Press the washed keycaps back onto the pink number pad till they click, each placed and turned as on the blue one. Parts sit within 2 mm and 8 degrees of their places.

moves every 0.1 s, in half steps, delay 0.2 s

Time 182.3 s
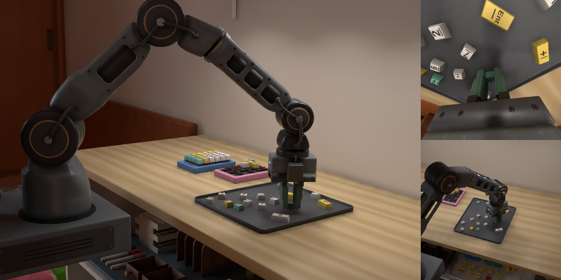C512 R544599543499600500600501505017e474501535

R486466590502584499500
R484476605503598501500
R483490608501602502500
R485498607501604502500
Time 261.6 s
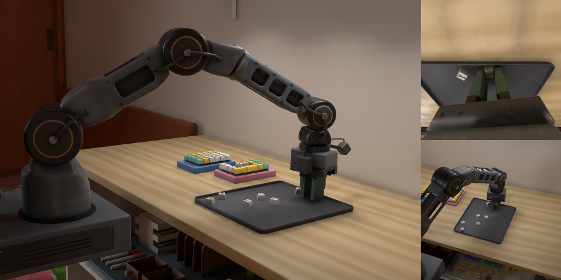C512 R560602566500600500572500430017e485516546

R500500500500500500497
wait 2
R500496500
R500476500
R498456504500504500500
R485452521500518500500
R466460541500536500500
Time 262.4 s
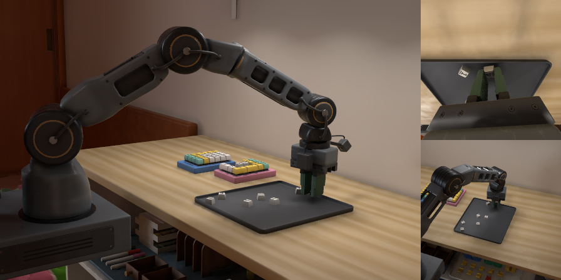C512 R560599566500600500572500430016e485516546

R447464567500558500500
R431468583500576500500
R424480595501582502500
R426494594501582502500
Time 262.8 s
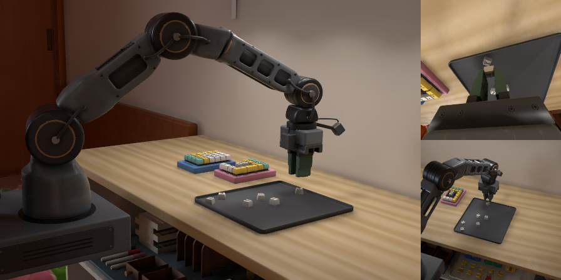C512 R551590577500600500544500410016e479509549

R425500592501584502500
R425500592500584500500
R425500592500584500500
R426500591501582502500
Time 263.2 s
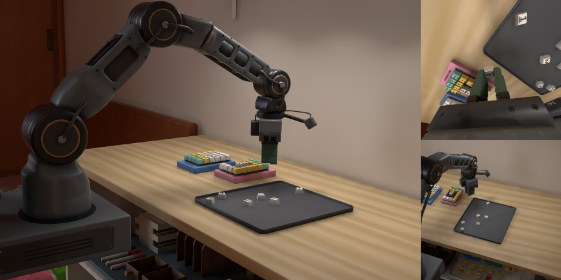C512 R535588597500600500483500401016e470503557

R431504583501576502500
R443508569501564502500
R459518553500548500500
R474524534500532500500
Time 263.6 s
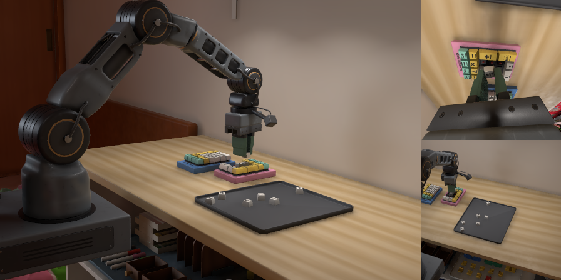C512 R519589616500600499432499427016e463502565

R488518514501516502500
R496506505
hold
hold
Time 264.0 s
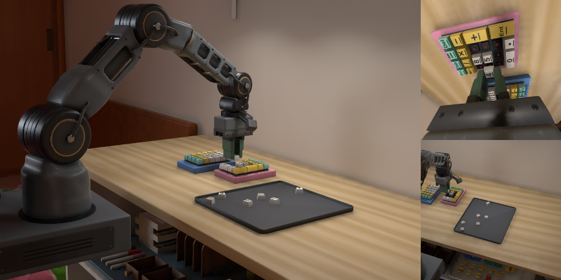C512 R514593623499600499418499442016e461504570

R502508499
R500516500
R500520500
R500520500
hold
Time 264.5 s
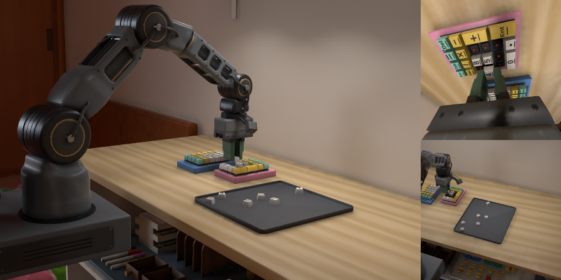C512 R514594623499600499418499442016e462505570

R500504500
hold
hold
R500510500500500500492
R500518500500500500492
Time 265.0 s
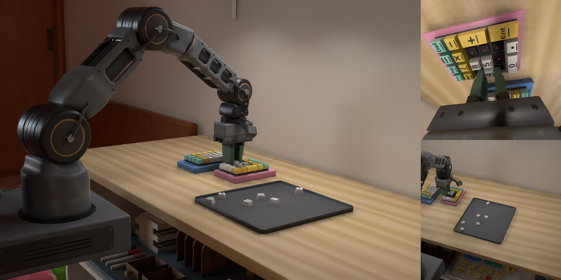C512 R514597623499600499418499442017e462505571

R500524500500500500492
R501526502
R501528502
R501526502
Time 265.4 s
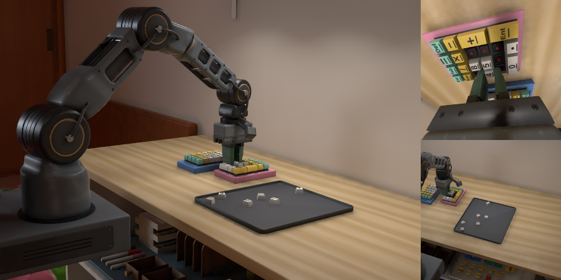C512 R514597623500600499418500442016e463506571

R500514500
R500504500
R500500500
hold
hold
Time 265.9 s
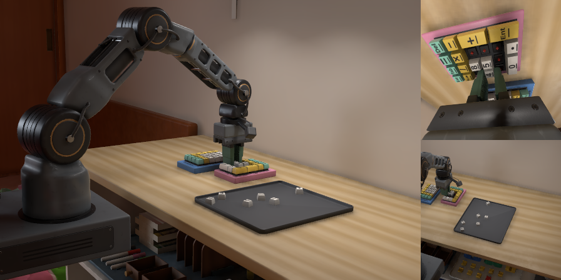C512 R514597623500600499418499442016e462506571

R501500502500500500510
R501500502500500500508
hold
hold
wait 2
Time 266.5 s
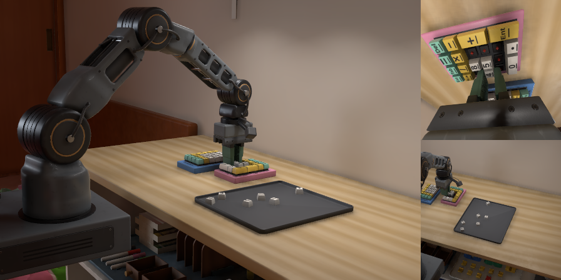C512 R514597623499600499418499442016e462506571

R499488498
R499466498
R499454487500494500500
R499462463500482500500
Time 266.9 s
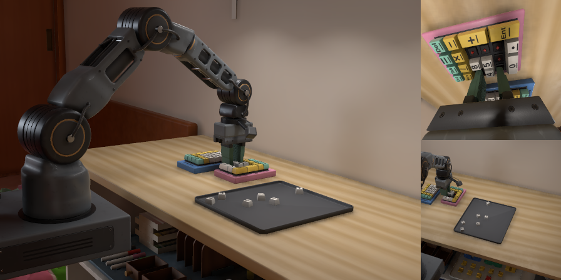C512 R514596623499600499418499442024e462505570

R497476429500470500500
R494490401500458500500
R492498386500452500500
R492500381500448500500
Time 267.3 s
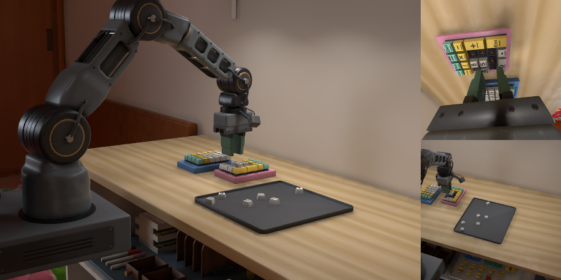C512 R514589614499600499426499432024e459499564

R492502381500448500500
R492504379500448500500
R494512385498450501500
R494526396497456499500
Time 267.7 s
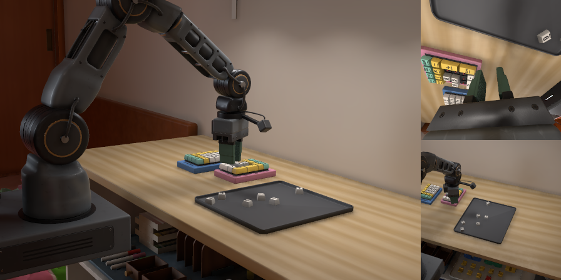C512 R512588589500600500457500410024e453490551

R495536419497466499500
R497534444498476501500
R499524468500486500500
R499512487500494500500
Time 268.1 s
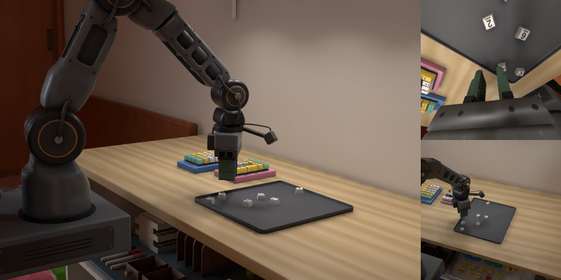C512 R510593567500600500488500401024e451487542

hold
hold
hold
R502512499
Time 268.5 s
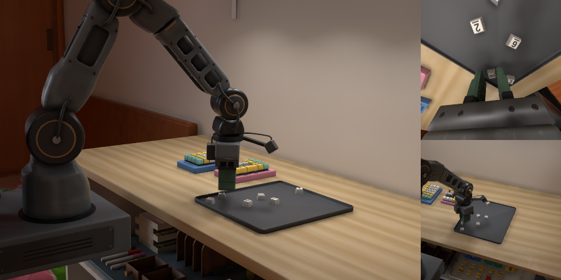C512 R510596563499600500495500400024e453487541

R501524497
R501526497
R500522500
R500512500
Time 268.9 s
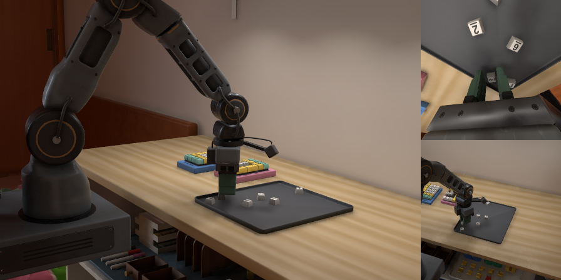C512 R510600563499600500494500400024e454488542

hold
hold
R500500500500500500497
hold
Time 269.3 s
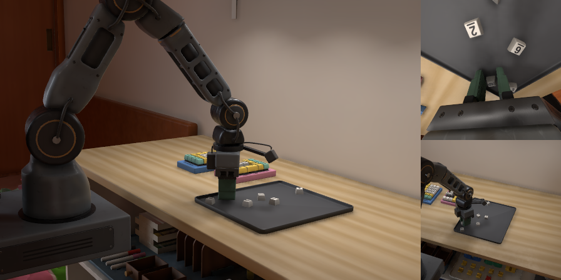C512 R510602563499600500494500400024e456489543

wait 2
R500500500500500500497
R500500500500500500497
hold
R500500500500500500497
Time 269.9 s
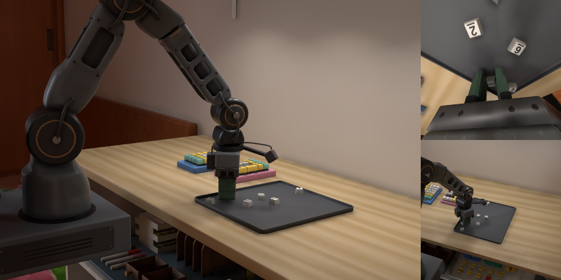C512 R510602563499600500494500400018e456489543

hold
R500500500500500500497
R500488500
R500466500
R504452511499506498500
R511456533500516500500
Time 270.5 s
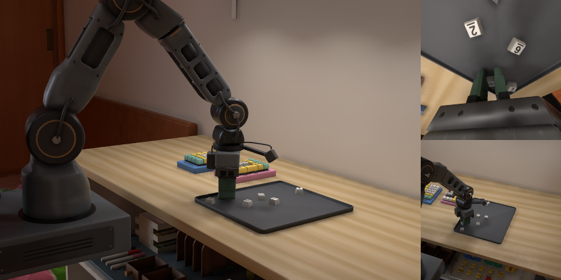C512 R510601563499600500494500400017e455489542

R520464560500530500500
R528468581500542500500
R533476597500550500500
R533488602500552500500
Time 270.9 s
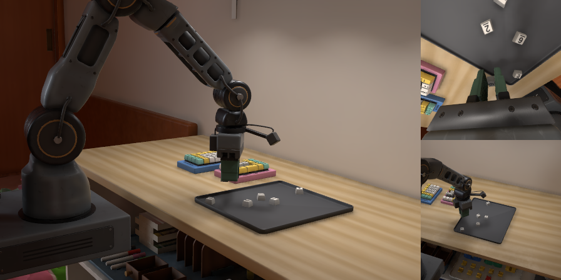C512 R512591569500600500482500402016e452488543

R535498600500552500500
R536500602500552500500
R533504597502548499500
R528508586502544499500
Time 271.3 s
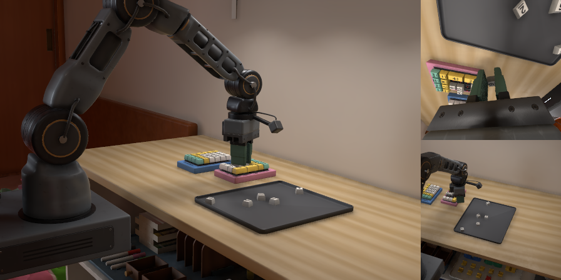C512 R520588591499600499447499415016e459494553

R524514567502536499500
R516522546502524499500
R508522525500514500500
R503510510
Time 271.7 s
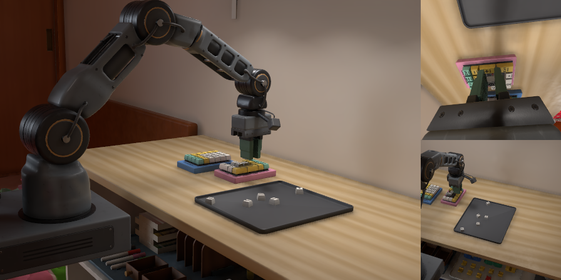C512 R526590609500600499422499437016e466503563

hold
hold
hold
R502506499
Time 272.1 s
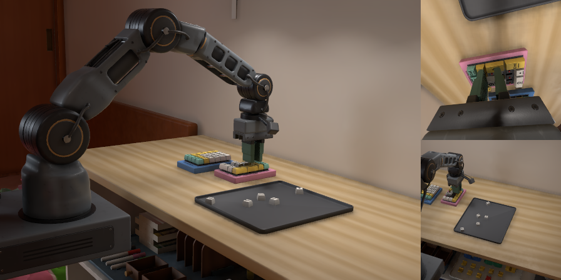C512 R527592613499600499418499442016e467506566

R500512500
R500514500
R500510500
hold
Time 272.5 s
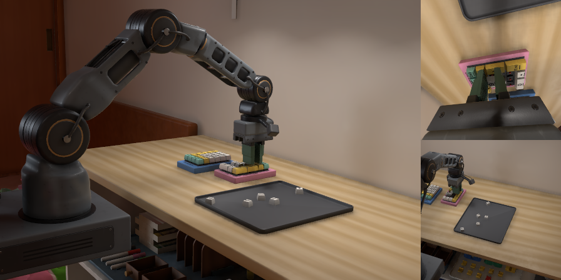C512 R527594613500600499418499442016e468507566

hold
hold
R500500500502500499507
hold
hold
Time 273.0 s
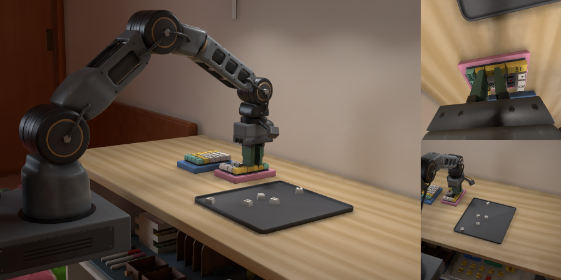C512 R527595613500600499418499442016e468507566

hold
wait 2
R500496500501500502476
R498494501
R493496509500500500500
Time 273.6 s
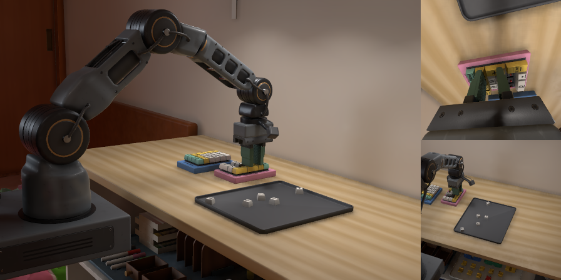C512 R527595613500600500418500442023e468507566

R487502517
R489512513
R496520505
R500524500
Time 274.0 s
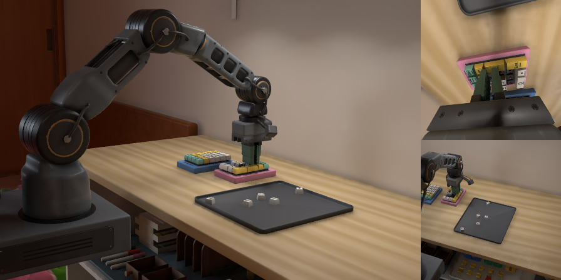C512 R526594615499600500418499442003e467507567

R500530500
hold
hold
R500516500
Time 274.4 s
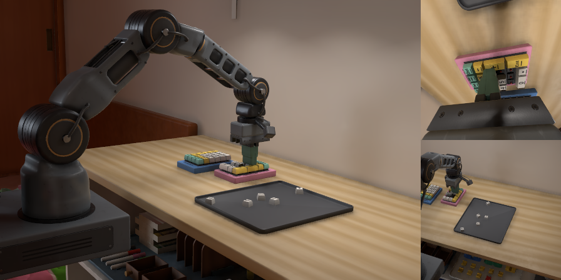C512 R526595615500600500418500442000e467507567

R500504500
R500502500
hold
hold
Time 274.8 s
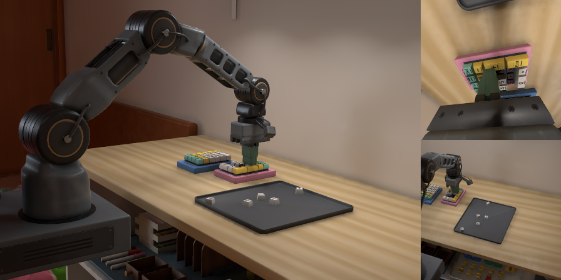C512 R526595615499600499418499442000e467507567

R500478500500500500524
R498458497500502500500
R489462474500512500500
R480482447500526500500
R468494416500544500500
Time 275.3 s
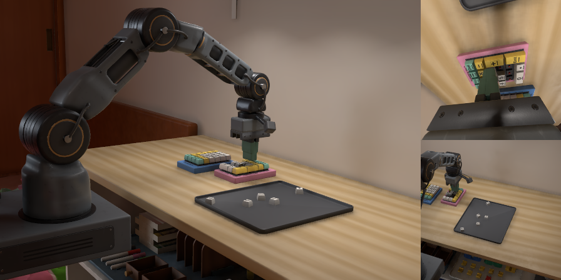C512 R525591615500600500418499443000e466505566

R458498392500556500500
R454500381500562500500
R451500380500562500500
R452502382498562501500
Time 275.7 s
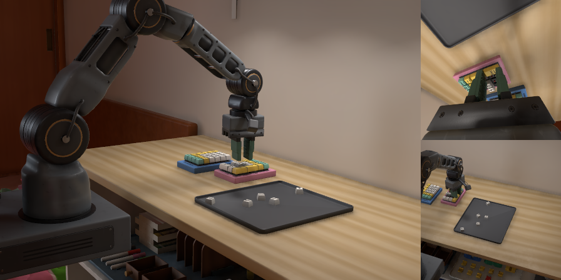C512 R519588598500600500405500469024e459495556

R454506381498562501500
R459518394498556501500
R463532408498548501500
R473536432500534500500
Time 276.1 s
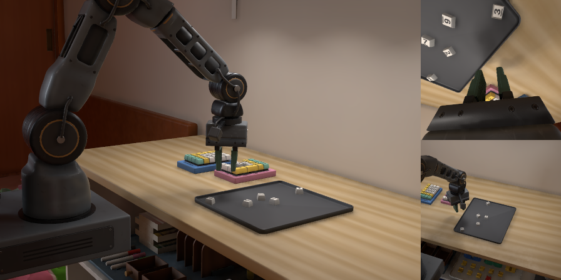C512 R508589573500600500401500516024e448486543

R483530456500522500500
R492516479498512501500
R499506494
hold
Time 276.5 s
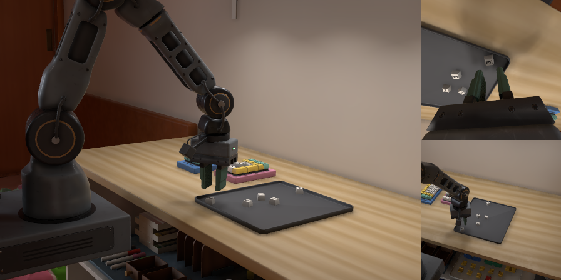C512 R502595557500600500409499542024e446484538

hold
R502512499
R502526499
R502528499
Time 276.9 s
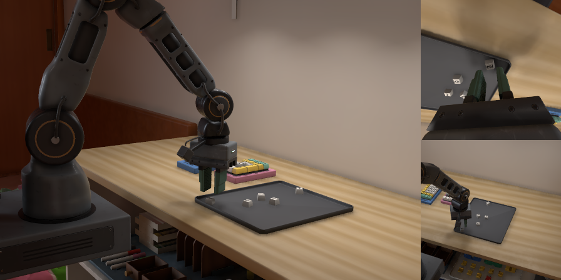C512 R501596557499600500410499544024e446485538

R503520501
R500510500
hold
R500500500
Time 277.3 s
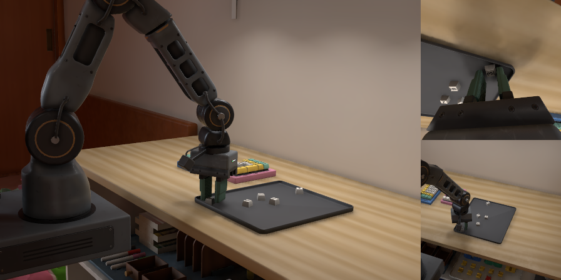C512 R502602556499600500410499544024e450486539

hold
R500500500500500500497
hold
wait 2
R500500500500500500497
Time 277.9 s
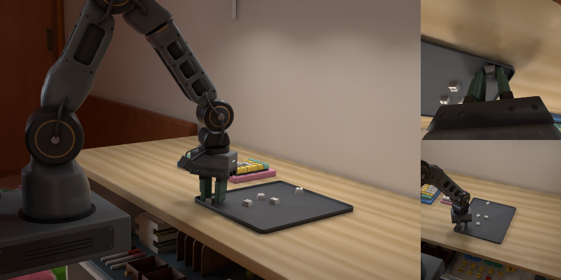C512 R502602556499600500410499544024e451486540

hold
R500500500500500500497
hold
R500500500500500500497
hold
R500496500
R500478500
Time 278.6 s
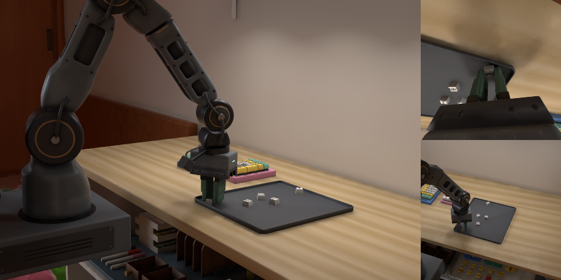C512 R502602556499600500410499544017e451486540

R500458504500498500500
R506452525500488500500
R514458550500474500500
R520466579500456500500
